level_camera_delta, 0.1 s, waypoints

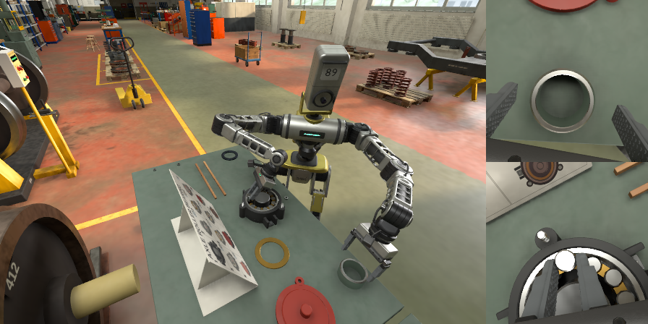R 40 676 714, -50 86 -11, -22 0 98, 21. L 373 680 407, -29 95 -11, -34 0 94, 103. Base. Camera 774, 0 58 82, 100 0 0

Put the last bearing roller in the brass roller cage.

R502519501500500500497 L500500500500500499500 B500499500
